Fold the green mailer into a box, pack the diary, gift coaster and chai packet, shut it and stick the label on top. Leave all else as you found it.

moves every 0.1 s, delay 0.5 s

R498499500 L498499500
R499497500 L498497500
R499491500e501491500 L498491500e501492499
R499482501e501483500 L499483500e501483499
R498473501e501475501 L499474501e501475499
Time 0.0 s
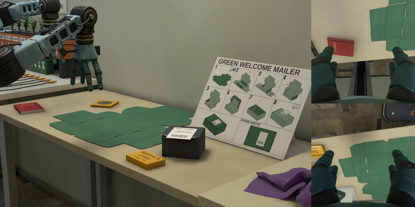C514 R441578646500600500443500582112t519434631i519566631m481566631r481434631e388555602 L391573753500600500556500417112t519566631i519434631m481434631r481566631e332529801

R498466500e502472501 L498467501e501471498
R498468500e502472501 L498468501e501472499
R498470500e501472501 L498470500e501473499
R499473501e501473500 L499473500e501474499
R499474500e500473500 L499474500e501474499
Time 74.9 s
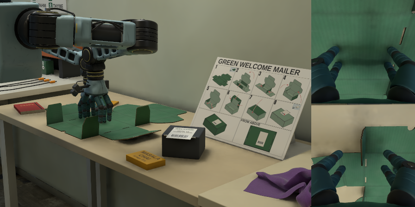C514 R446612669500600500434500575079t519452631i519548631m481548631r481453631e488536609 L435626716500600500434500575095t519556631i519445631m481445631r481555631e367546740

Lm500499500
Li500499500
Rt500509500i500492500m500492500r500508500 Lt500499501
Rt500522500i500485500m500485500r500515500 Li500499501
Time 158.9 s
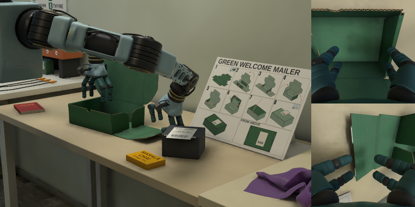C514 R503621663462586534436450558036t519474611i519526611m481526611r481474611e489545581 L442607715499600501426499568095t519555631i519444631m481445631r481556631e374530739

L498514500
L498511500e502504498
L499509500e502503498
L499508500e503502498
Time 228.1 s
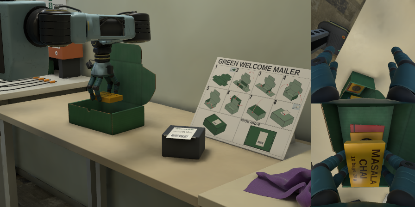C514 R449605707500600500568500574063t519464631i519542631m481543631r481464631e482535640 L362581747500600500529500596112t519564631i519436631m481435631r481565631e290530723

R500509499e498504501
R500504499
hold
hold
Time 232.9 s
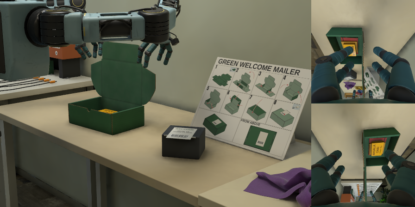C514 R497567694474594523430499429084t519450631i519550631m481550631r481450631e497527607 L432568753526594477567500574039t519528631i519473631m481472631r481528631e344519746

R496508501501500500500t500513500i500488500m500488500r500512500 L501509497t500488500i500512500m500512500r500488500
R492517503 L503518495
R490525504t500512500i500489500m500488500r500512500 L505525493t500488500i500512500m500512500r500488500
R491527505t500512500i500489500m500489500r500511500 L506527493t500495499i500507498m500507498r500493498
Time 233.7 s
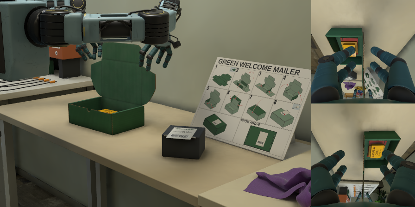C514 R496570695475594523432500426068t519459631i519543631m481543631r481457631e497529607 L433570753526594477567500574024t519519631i519480631m481479631r481521631e344520746

Rt500510500i500487500m500487500r500513500
Rt500505500i500494500m500494500r500506500
Rt500503500i500494500m500494500r500505500
Rt500504499i500493498m500494498r500507498
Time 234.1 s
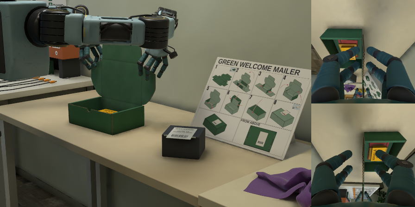C514 R494580697475594523432500426042t519473631i519531631m481530631r481470631e496532608 L435580751525594477567500574013t519515631i519486631m481486631r481514631e347524746

Rt500501500i500498499m500498499r500502499
Ri500499500m500499500r500501500
hold
hold
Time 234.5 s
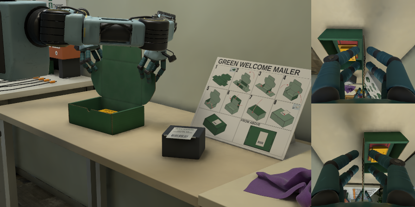C514 R493582698475594523432500426016t519485631i519517631m481517631r481483631e496533609 L436582750525594477567500574013t519515631i519486631m481486631r481514631e347525746

hold
R499500499500502500500 L499500499500498500500
R497500497500512500500e501497493 L498500498500488500500e496497500
R495500495500523500500 L496499495500477500500
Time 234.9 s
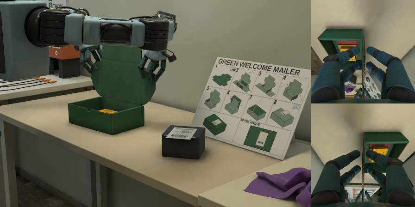C514 R493582698475594523432500426011t519486631i519514631m481514631r481486631e496533609 L436582750525594477567500574013t519515631i519486631m481486631r481514631e347525746

R493499494500532500500 L494499493500468500500
R492498494500536500500 L494498491500465500500
R491499494500536500500 L495499491500464500500e486491499
R490499495501536500500e501495489 L495500490500463500500
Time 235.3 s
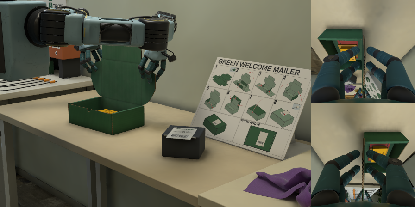C514 R493582698475594523432500427012t519486631i519514631m481514631r481486631e496533609 L436582750525594477567500574013t519515631i519486631m481486631r481514631e347525746

R489499495501536500500 L496500488500463500500
R487499495500537501500 L497500486500463500500t500498499m500501499
R486499496500537501500t500503499 L498499485499464500500t500497499
R485500498500537501500t500504499m500498499 L499500485499464500500t500495499m500502499
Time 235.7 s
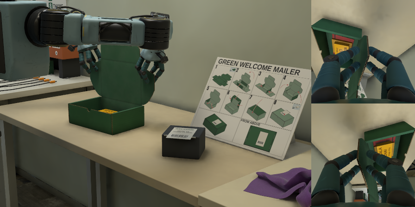C514 R491582696484594530412500452012t519486631i519514631m481514631r481486631e497532603 L435582748531594486541500591013t519515631i519486631m481486631r481514631e342523746

R485500500500536500500t500505499 L501499486499464500500t500495498
R485500501500536500500 L503499485500463500500t500494498m500503499
R485499503500536500500t500506498m500498499 L504499486500463500500t500494498
R485499504500537501500m500498499e497497527 L505500486500463500500e529491497
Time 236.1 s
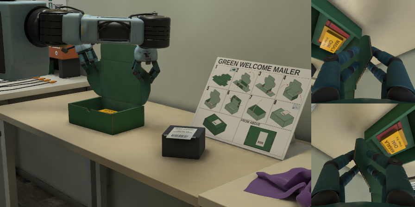C514 R488582695500594535400501499015t518483632i519514631m481516632r481486631e497531600 L433582745534594503493500600016t518517632i519486631m481484632r481514631e339520746

R486499505500537501500t500505498 L506500487500463500500t500495498e531492496
R487499507500537500500m500499500 L508499488500463500500
R488499508500537500500t500504499m500500501 L509499489500463500500t500496499m500502499
R489499509500535500500 L509499490500465500500
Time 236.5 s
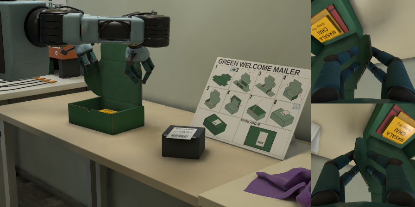C514 R484582694514594531409501540014t518484632i519514631m481515631r481486631e497531604 L434582740530594516452500588014t518516631i519486631m481485631r481514631e344518745

R491500506500524500500 L507499493500476500500
R495500503500513500500 L503499496500487500500m500502500
Lt500498500
R498499499 Lm500501500
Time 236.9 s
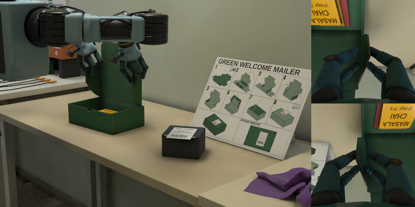C514 R480582696524594524430500572012t519486631i519514631m481514630r481486631e496530612 L435582737522594526423500563012t518513630i519486631m481486631r481514631e351516744

Rt500501500 Lt500499500m500501500
R499499499500498500500t500495500i500505500m500506500r500495500 L499500500500502499500t500505500i500495500m500495500r500506500
R502499497500489500500t500484500i500514500m500514500r500486500 L497500502500510499500t500516500i500486500m500484500r500514500
R504499494500480500500t501482499 L493500504500520500500t500517499
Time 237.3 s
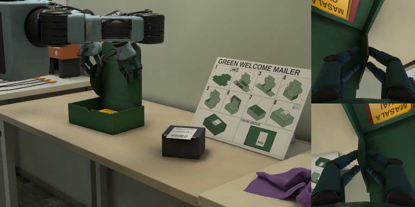C514 R478582698531594515456500590010t518488631i519514631m481514631r481486631e493530621 L438582735512594532407500536011t518512631i519486631m481487630r481514631e360515742

R507500492500473500500t501485499 L491500506500528500500t500515499m500489500e476500505
R508500492500470500500t500491499 L491499507500530500500t500509499m500494500
R509500492500469500500 L492499507500531500500
R509499493500469500500t500501500e505496475 L493499508500530500500t500499500m500499500
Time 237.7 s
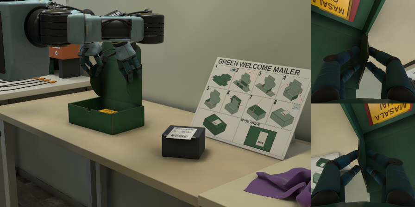C514 R478582698531594515457500590012t518486631i519515631m481515632r481485631e493530621 L438582735512594532406500535013t518514631i519485631m481486631r481515631e360515743

R510499495500470500500t500505501e504496477 L494500509500531500500t500495501
R510496495500471499500t500506501e503496479 L494497509500529500500t500494501m500501500
R505481492500478499500 L491481505501522500500
R500464489499485498500 L488464499503515501500
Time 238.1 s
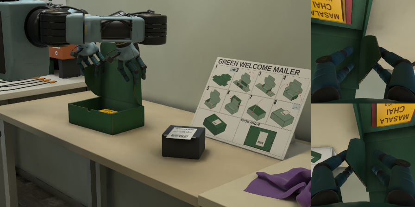C514 R480582696526594523434500575044t519467630i519527631m481527632r481473631e496530613 L436582737521594527420500560044t518533631i519472631m481472631r481527631e353516744

R497452489497485494500 L490452497506515503500
R499450494495480489500 L493450498510521506500
R502455499494473486500 L499455502513526508500e505478495
R505461504493470484500 L503461505515529509500
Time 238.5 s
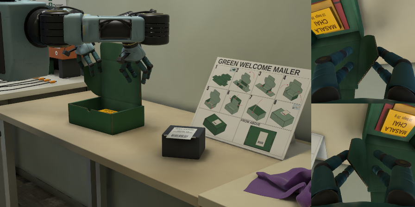C514 R483582695516594530411500547042t519470631i519528631m481528632r481472631e497529605 L434582740529594518446500584042t518530631i519472631m481471631r481528631e344517745

R506465505493469484500 L505466506516530509500
R505467506493469483500 L506467506516531508500
R503470509493469483500 L508469503516532508500
R499473513494469483500 L513472501516531508500
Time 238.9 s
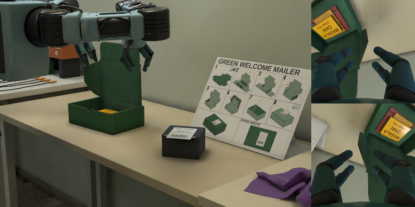C514 R483568692515594531404507527040t519472631i519528631m481528632r481472631e497525602 L431568740530594517465494594040t518528631i519472631m481472631r481528631e339513745

R492480523494470483500 L523481495516531508500
R486488533494470484500e490486533 L535489489516530508500
R479496542494471484500 L544497483515529508500
R477501544495474486500 L546501481514526507500e545491487
